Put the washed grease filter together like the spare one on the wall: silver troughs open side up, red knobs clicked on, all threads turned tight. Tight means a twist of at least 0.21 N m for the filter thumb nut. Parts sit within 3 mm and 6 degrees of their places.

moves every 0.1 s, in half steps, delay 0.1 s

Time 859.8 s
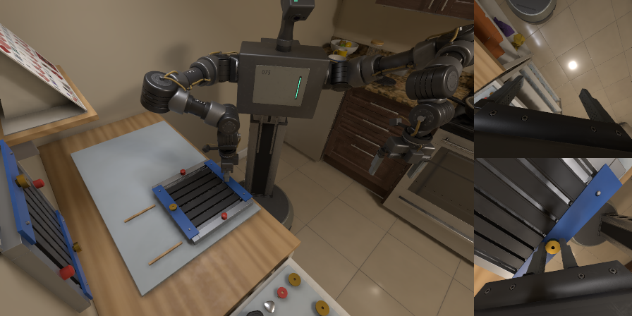C541 R497677425500600500507500600027e443582423 L628624383500600500600500492110e664542432

R501500498500576500490
R501500498500544500490
hold
hold
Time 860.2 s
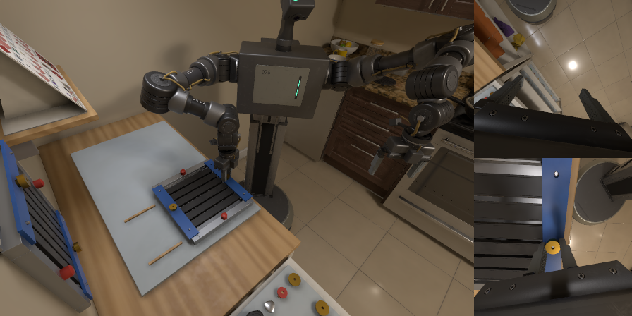C541 R497677425500600500557500582026e443582423 L628624383500600500600500492110e664542432

hold
R498500499500502500504
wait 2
R498500499500502500510
R498500499500502500509
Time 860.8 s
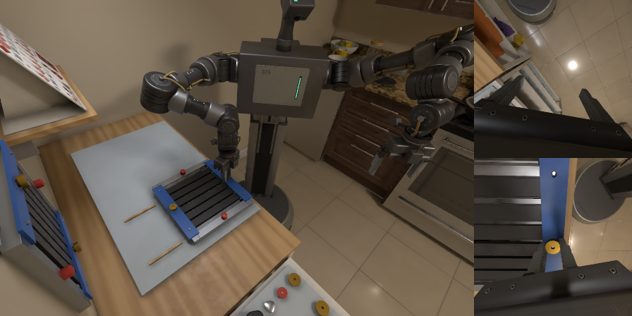C541 R497677425500600500558500581025e443582423 L628624383500600500600500492110e664542432

hold
hold
R502490501
R502476501
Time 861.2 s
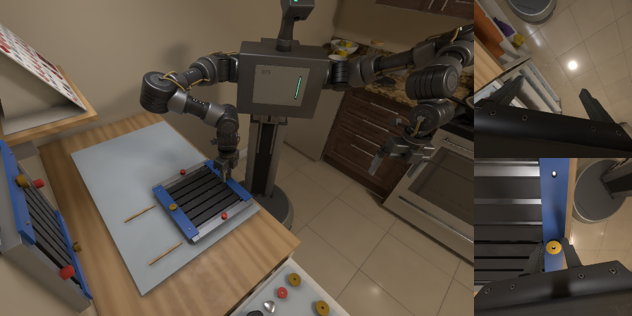C541 R497677425500600500559500581035e442582423 L628624383500600500600500492110e664542432

R500452500500500500540
R499432502500500500540
R500418500500500500540e497426519
R499414502500500500530
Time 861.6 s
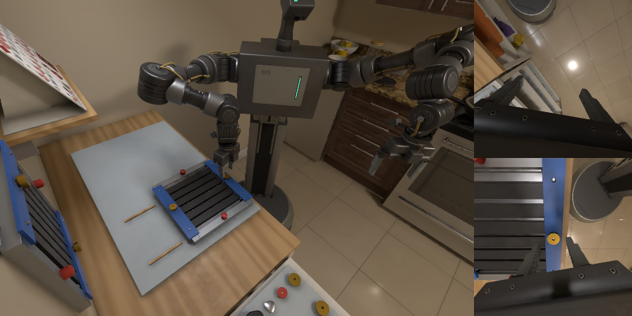C541 R497667425501600500559500581057e442575425 L628625383500600500600500492110e664542432

R500424500
R500444500
R500468500
hold
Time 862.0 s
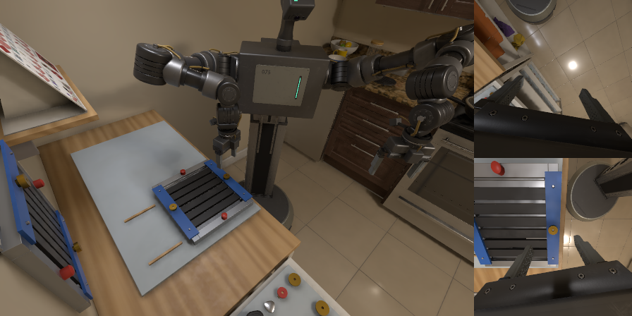C541 R497653425501600500559500581080e440562429 L628624383500600500600500492110e664542432

hold
R500500500
hold
hold
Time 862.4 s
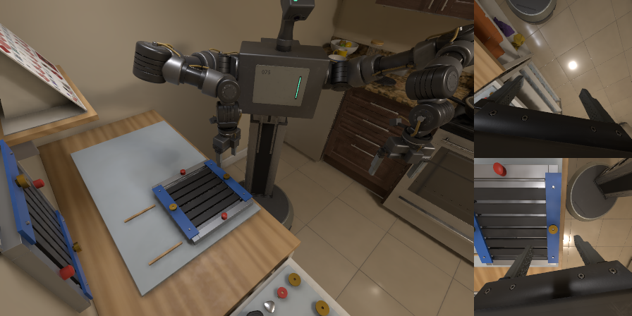C541 R497652425500600500559500581080e440561430 L628625383500600500600500492110e664542432

hold
hold
hold
hold
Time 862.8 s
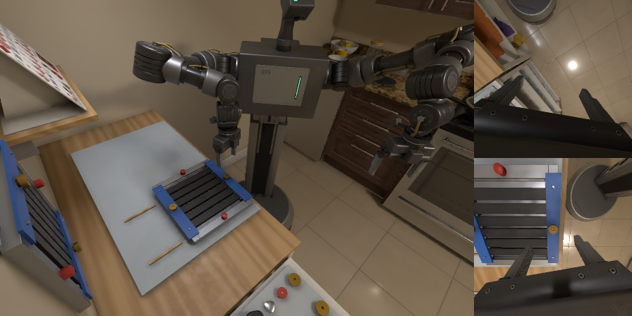C541 R497652425500600500559500581080e440561430 L628624383500600500600500492110e664541432

done
